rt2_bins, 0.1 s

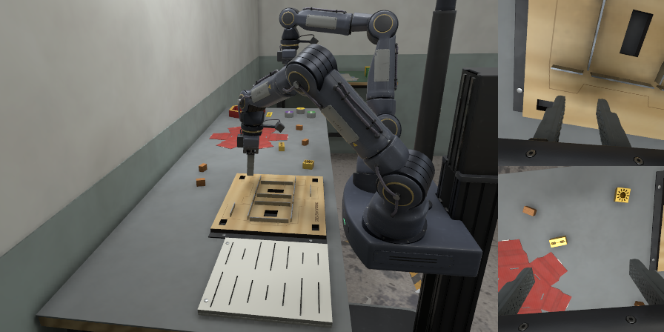R 373 -362 276, 0 0 -100, 0 100 0, 110. L 475 -46 50, 6 1 -100, -12 99 0, 36. Base. Camera 281 1065 512, 16 -91 -37, -99 -17 -3

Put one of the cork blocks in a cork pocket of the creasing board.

0 128 128 128 128 128 128 0 146 128 128 128 125 134 172 128 128 128
